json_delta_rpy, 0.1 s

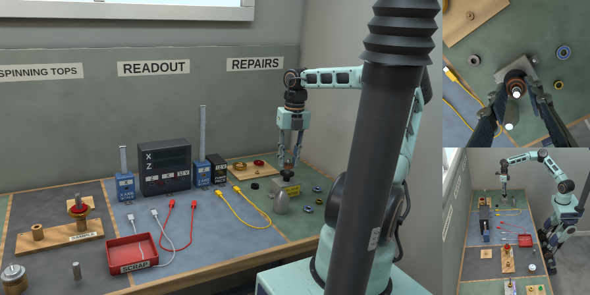R 553 -219 130, 0 0 -100, -29 -96 0, 34. Base. Camera -348 456 621, 84 -39 -38, -41 -91 3

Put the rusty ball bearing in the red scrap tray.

{"arm": {"position": {"x": -0.3, "y": 0.5, "z": 1.2}, "rotation": {"roll": -0.1, "pitch": 0.0, "yaw": 12.0}, "grip": 0.17}}
